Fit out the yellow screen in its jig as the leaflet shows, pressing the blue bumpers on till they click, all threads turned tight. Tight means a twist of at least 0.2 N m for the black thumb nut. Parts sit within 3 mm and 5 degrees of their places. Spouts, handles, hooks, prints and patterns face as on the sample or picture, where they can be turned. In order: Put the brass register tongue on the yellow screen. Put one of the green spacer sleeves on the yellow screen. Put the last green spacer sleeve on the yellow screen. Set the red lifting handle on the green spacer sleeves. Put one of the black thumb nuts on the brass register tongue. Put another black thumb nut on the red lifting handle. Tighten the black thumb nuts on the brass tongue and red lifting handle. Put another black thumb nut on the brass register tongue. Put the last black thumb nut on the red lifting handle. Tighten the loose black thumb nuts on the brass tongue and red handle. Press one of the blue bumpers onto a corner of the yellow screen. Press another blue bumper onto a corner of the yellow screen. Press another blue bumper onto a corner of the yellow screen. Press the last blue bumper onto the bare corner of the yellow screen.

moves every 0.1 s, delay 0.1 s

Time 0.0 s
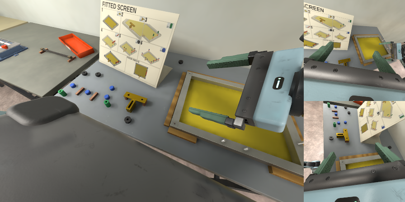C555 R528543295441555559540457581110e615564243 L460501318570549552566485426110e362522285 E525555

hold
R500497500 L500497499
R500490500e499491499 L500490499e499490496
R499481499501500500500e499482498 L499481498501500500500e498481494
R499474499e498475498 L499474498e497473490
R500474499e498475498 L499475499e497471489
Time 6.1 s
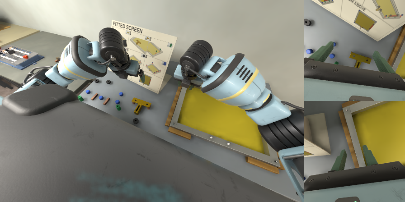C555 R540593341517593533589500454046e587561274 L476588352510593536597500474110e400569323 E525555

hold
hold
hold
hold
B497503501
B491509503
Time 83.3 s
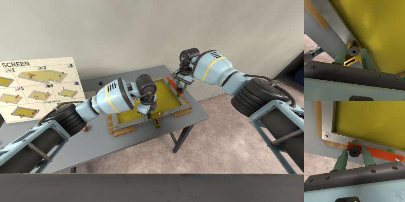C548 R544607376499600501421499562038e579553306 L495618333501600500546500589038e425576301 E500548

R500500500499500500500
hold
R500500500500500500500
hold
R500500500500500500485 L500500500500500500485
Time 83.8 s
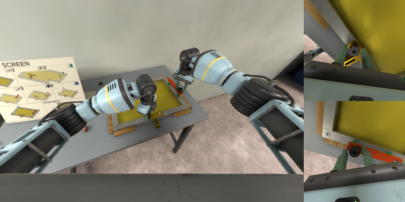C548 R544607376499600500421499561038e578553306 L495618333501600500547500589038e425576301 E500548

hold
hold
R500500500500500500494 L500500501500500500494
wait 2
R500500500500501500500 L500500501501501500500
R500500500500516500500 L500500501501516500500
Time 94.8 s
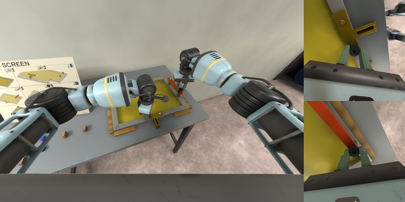C548 R544607376499600500599501486027e578555306 L495618333501600500468500405027e422561305 E500548

R500500500500547500500 L499499501501546501500
R500500500500554500500 L499499501501554501500
R500500499500556500500 L499499501501556500500
R500500499500557500500 L499499501501556500500
R500500500500556500500 L499499501501556500500
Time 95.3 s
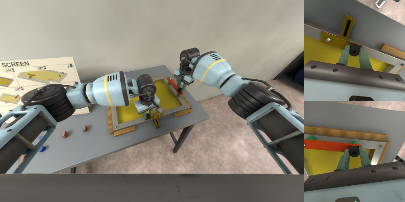C548 R544607376498600500545501411027e578557305 L495618333501600500404501472027e422558306 E500548

R500500500500556500500 L499499501501556500500
R500500500500556500500e496506499 L499499501501555500500
R500500499500556500500 L499499501501555500500
R500500499500553500500 L499499501501553500500
R500500499500535500500 L499499501501536500500
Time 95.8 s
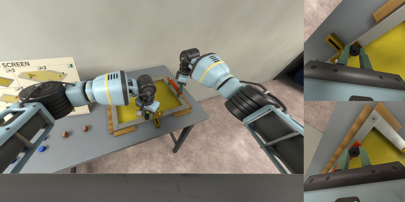C548 R544607376499600500446500416027e576560305 L495618333501600500426501568027e422555307 E500548

R500500499500513500500
hold
L500499501501500500500
hold
R500500499500500500512 L500499501501500500512
hold
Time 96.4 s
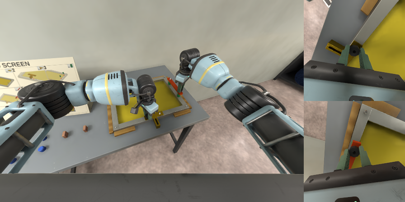C548 R544607376499600501437500423027e576560305 L495618333501600500435501576027e422555307 E500548

hold
L500500500
R500500500500497500500 L500500500500497500500
R500500500500479500500 L500500500500479500500
R500499501500457500500 L500500500500457500500
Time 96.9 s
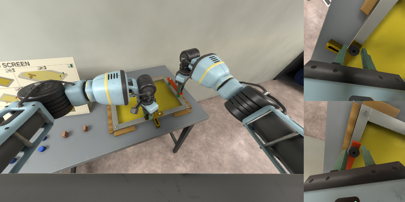C548 R544607376499600501441500419039e577560305 L495618333501600501431500573039e422555307 E500548

R500500501500446500500 L500500499500446500500
R500500500500445500500 L500500500500444500500
R500500500500444500500 L500501500500444499500
R499499500500443500500 L500500500500444499500
R500500500500443500500 L500500500500444500500
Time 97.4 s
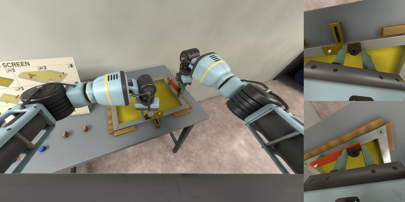C548 R544607376498600500535501406039e577557305 L495618333501600501402501482039e422558306 E500548

R500500500500444500500 L500500500500444500500
R501500500500444500500 L500500500500443500500
R500499500500444500500 L500500500500443500500
R500500500500444500500 L501500500500444499500
R500500500500444500500 L500500500500444499500
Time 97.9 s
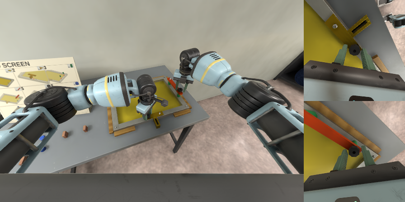C548 R544607376499600500599501484039e578555306 L495618333500600500467501406039e422562305 E500548

R500500501500444500500 L499500500500444500500
R500499501500444500500 L500500500500444500500
R500500500500443500500 L500500500500444500500
R500500500500443500500 L500500500500444500500
R500500500500443500500 L501500500500443500500
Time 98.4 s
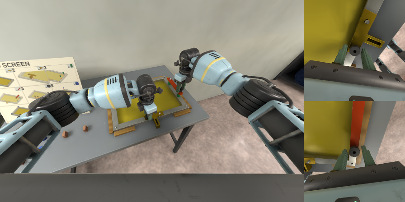C548 R544607376499600500563500578039e578554306 L495618333500600500565500424039e423566304 E500548

R500500500500444500500 L500500500500444500500
R500500500500445500500 L500500500500444499500
R500500500500444500500 L500500500500444500500
R500499500500444500500 L500500500500444500500
R500499500499444500500 L501500499500444500500
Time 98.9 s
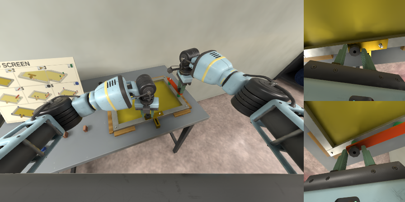C548 R544607376499600501465499593039e579553306 L495618333501600500598499518039e424571303 E500548

R500500500499444500500 L501500500500444500500
R500501500500444500500 L500500500500444500500
R500500500500444500500 L500500500500444500500
R500500500500446500500 L500500500500446500500
R500500500500465500500 L500500500500465500500
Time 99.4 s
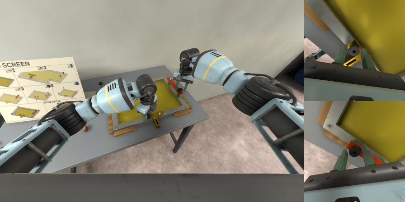C548 R544607376499600500401499517039e579552306 L495618333500600500534499594039e426577301 E500548

R500500500500486500500 L500500500500486500500
L500500500
R500500500
R500500500500500500484 L500501500500501500484
L500500500
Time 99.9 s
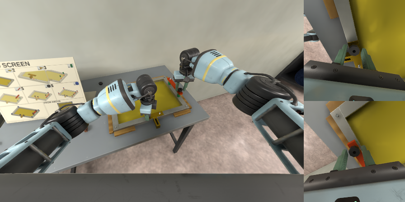C548 R544607376499600500400499495034e579552306 L495618333500600501513499599034e426578300 E500548

hold
hold
R500500500500503500500 L500500501500502500500
R500500500500522500494 L500500501500521500494
R500500500500543500500 L500500500500543500500
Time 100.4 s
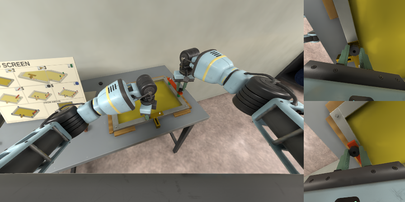C548 R544607376499600500400499508027e579552306 L495618333500600500526500597027e426577301 E500548

R500500500500553500500 L500500500500553500500
R500500500500555500500 L500500500500556500500
R500500500500556500500e499505500 L500500500500556500500
R500500500500556500500 L500500500500556500500
R500500500500556500500 L500500500500556500500
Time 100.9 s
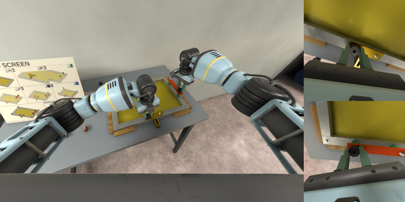C548 R544607376499600500454499589027e578553306 L495618333501600500596499529026e424571303 E500548

R500500500500557500500 L500500500500557500500
R500500500500556500500 L500500500500556500500
R500500500500555500500 L499500500501555500500
R500500500500542500500 L499500500501542500500
R500500500500527500500 L499499500500527500500
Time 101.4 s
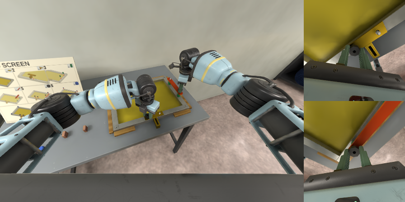C548 R544607376499600500547501588027e578554306 L495618333501600500578499438026e422566304 E500548

R500500500500521500500 L499499500500521500500
R500500500500519500500 L499499500500519500500
R500500500500518500500 L499499500501518500500
R500500500500518500500 L499499500501518500500
R500500500500519500500 L499499500500518501500
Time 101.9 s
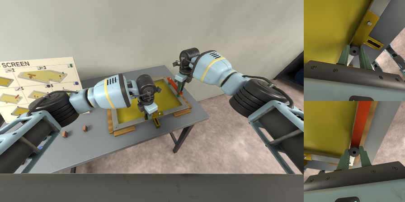C548 R544607376499600500575501566027e578554306 L495618333501600500551500414026e422564305 E500548

R500500500500519500500 L499499500500519501500
R500500500500518500500 L499499500500519500500
R500500500500518500500 L499499500501518500500
R500500500500519500500 L499499500501518501500
R500500500500520500500 L499499500500520501500
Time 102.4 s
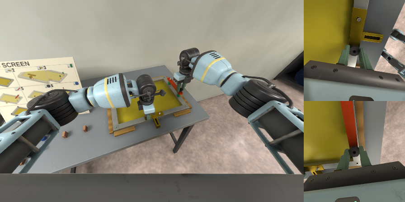C548 R544607376499600500594501535027e578555306 L495618333501600500518500402026e422563305 E500548

R500500500500532500500 L499499500501532500500
R500500500500547500500 L499499500501547500500
R500500500501554500500 L499499500501555501500
R500500500500556500500 L499499500501556501500
R500500500500556500500 L499499501501556501500
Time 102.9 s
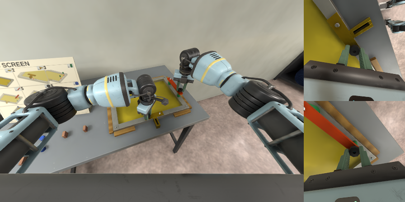C548 R544607376499600500589501455027e577556306 L495618333501600500439501421026e422560306 E500548

R500500500500556500500 L499499501501556500500
R500500499500557500500e498506499 L499499501501556500500
R500500499500556500500 L499499501501556500500
R500500499500556500500 L499499501501556500500
R500500499500557500500 L499499501501557500500
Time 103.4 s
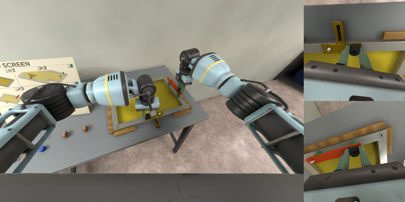C548 R544608376498600500505500400027e577558305 L495618333501600500401501513026e422557306 E500548

R500500499500556500500 L499499501501556500500
R500500500500554500500 L499499501501554500500
R500500500500535500500 L499499501501535500500
L499499501501513500500
R500500499500502500500
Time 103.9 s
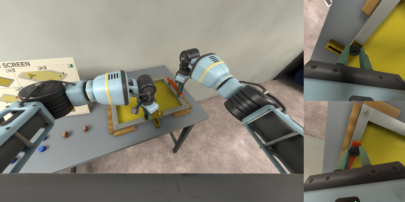C548 R544608376498600500437499422027e576559305 L495618333500600500435500576026e422555307 E500548

hold
hold
R500500499500500500512 L499499501501500500512
hold
hold
hold
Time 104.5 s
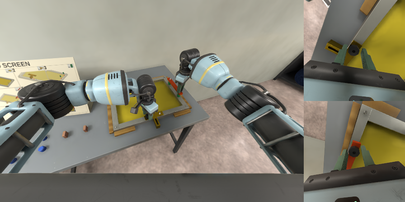C548 R544608376498600500437499422039e577560305 L495618333500600500436500577038e422555307 E500548

R500500501500497500500 L501500500500497500500
R500500501500479500500 L501500500500478500500
R499499500500457500500 L500500500500457500500
R500499500500446500500 L500500500500446499500
R500499500500444500500 L500500500500444499500
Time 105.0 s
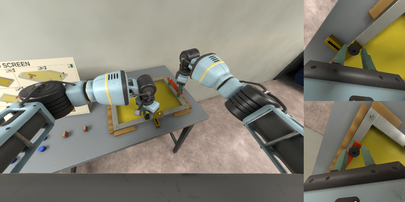C548 R544608376498600500474500403039e577558305 L495618333500600501410500543038e422556307 E500548

R500500500500444500500 L500500500500444500500
R500500500500444500500 L500500500500444500500
R500500500500444500500 L500500499500444500500
R500500500500444500500 L500500500500444500500
R500500501500444500500 L500500500500444499500
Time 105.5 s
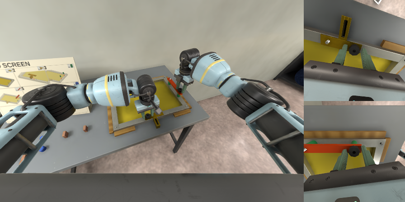C548 R544608376499600500571501429039e577556306 L495618333500600501417501444038e422560306 E500548

R500500501500444500500 L500500500500444499500
R500500500500443500500 L500500500500443500500
R500499499500444500500 L500500500500444500500
R500499500500444500500 L500500500500444500500
R500500501500443500500 L500500500500443500500
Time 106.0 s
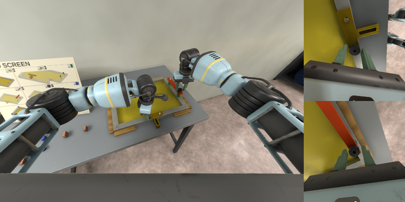C548 R544608376499600500597501525039e578555306 L495618333501600501507501400038e422563305 E500548

R500500500500443500500 L500500500500443500500
R500500500500444500500 L500500500500444499500
R500500500500444500500 L501500500500444499500
R500500500500444500500 L500500500500444500500
R501500500500444500500 L500500500500444500500e502505499
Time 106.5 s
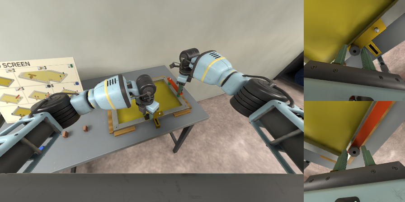C548 R544608376499600500526500597039e578553306 L495618333501600500590499457038e423568304 E500548

R501500500499444500500 L500500500500444500500
R500500500500443500500 L501500500500444500500
R499499500500443500500 L501500500500444500500
R500500500500444500500 L500500500500443500500
R500500500500444500500 L500500500500443499500
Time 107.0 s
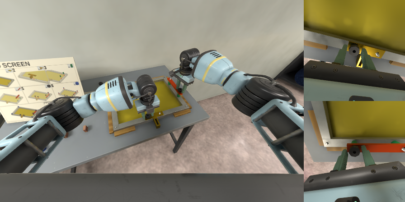C548 R544607376499600500429499571039e579552306 L495618333500600501583499556038e424572302 E500548

R500501500500444500500 L500500500500444500500
R500500500500446500500 L500500500500447500500
R500500500500464500500 L500500500500465500500
L500500500500486500500
L500500500
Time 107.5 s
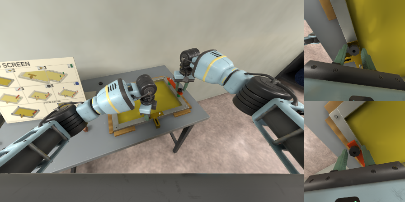C548 R544608376498600500400498495039e579552306 L495618333500600501514499599038e426577301 E500548

hold
hold
L500501499
R499502500500500499484 L500502499500500500484
hold
hold
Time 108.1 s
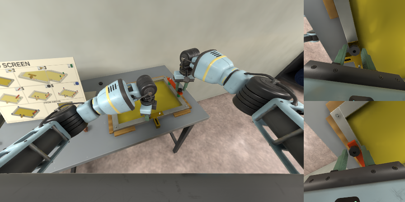C548 R544608376499600500400499495027e578552306 L495618333500600501513499599028e426577301 E500548

hold
R500500500500502501500 L499500500500503500500
R500500500500521501494 L499500500500521500494
R500500500500543500500 L499501500500542500500
R500500500500553500500e498505500 L499501500500553500500
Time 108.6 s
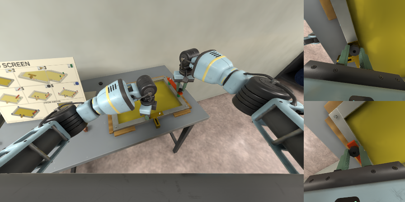C548 R544608376499600500401499517027e578552306 L495618333501600501534499594026e425575301 E500548

R500500500500555500500 L499501500500556500500
R500500500500556500500 L499501500500557501500
R500500500500557500500 L499500500500557501500
R499500500500557500500 L499500500500556501500
R499500500500556500500 L499500500500556501500
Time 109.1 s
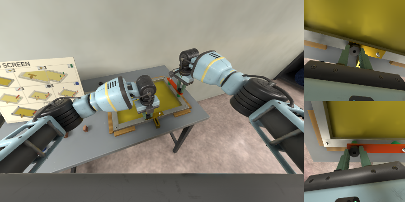C548 R544608376499600500464500593027e578554306 L495618333501600500598499518026e423569303 E500548

R500500500500556500500 L499500500500556501500
R500500500501556500500 L499500500501557501500
R500500500501556500500 L499500500501557501500
R499500500501555500500 L499500500501554501500
R499500500501542500500 L499500500501541501500
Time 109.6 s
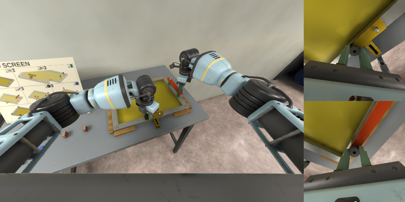C548 R544608376499600500562501578027e577555306 L495619333501600500565499424026e422564305 E500548

R499500500501528500500 L500500500501528501500
R499500500501520500500 L500500500501521500500
R499500500500519500500 L500500500501519500500
R499500500500518500500 L500500500501518500500
R499500500500518500500 L500500500501518500500
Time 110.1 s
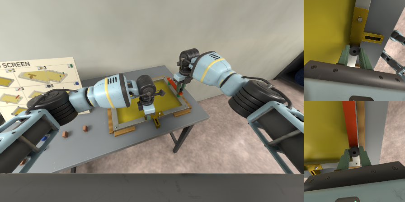C548 R544608376499600500592501539027e577555306 L495619333501600500521500402026e422563305 E500548

R499500500500518500500 L500500500501519500500
R499500500500518500500 L500500500501519500500
R499500500500518500500 L500500500501518500500
R499500500500519500500 L500500500501518500500
R499500500500519500500 L500500500501518500500
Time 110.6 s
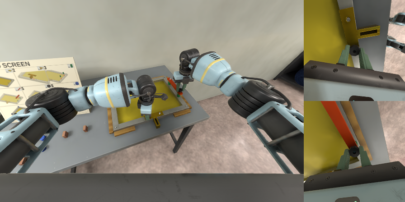C548 R544608376499600500600501506027e577556306 L495619333501600500487500401026e422561306 E500548

R499500500500520500500 L500500500501520500500
R499500500500532500500 L500500500501533500500
R499500500500546500500 L500500500501547500500
R499500500500554500500 L500500500501554500500
R499500500500557500500 L499500499501557500500
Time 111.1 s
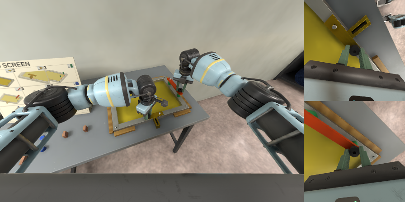C548 R544608376498600500584501447027e577556306 L495619333500600500432500427026e422559306 E500548

R499500500500557500500 L499500499501557500500
R499500500500556500500 L499500499500556500500
R499500500500556500500e497506500 L499500499500556500500
R499500500500556500500 L499500499500556500500
R499500500500556500500 L499500499500557500500
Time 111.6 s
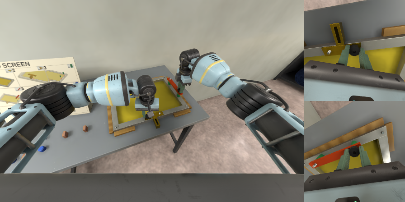C548 R544608376498600500495500400027e576559305 L495619333500600500403500522026e422556307 E500548

R500500500500486500500 L500500500500486500500
hold
hold
hold
hold
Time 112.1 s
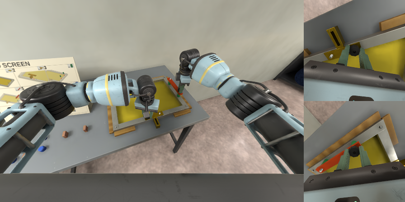C548 R544608376498600500498500400027e577558305 L495619333500600500402500521026e422556307 E500548

R500500500500514500500 L500500500500507500500
R500500500500527500500 L500500500500513500500
R500500500500532500500 L500500500500511500500
R500500500500531500500
R500500500500520500500
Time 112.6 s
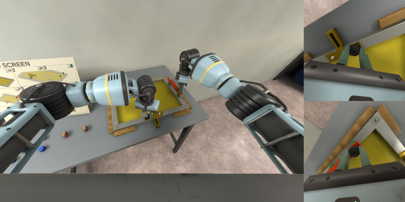C548 R544608376498600500462500408027e577559305 L495619333500600500405500531026e422556307 E500548

hold
hold
hold
R500500500500509500500 L500500500500501500512
R500500500500515500500
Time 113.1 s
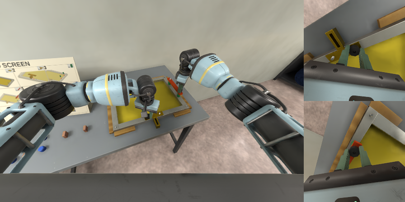C548 R544608376498600500451500413027e576559305 L495619333500600500405500532026e422556307 E500548

R500500500500512500500
hold
hold
hold
hold
R500500500500501500512
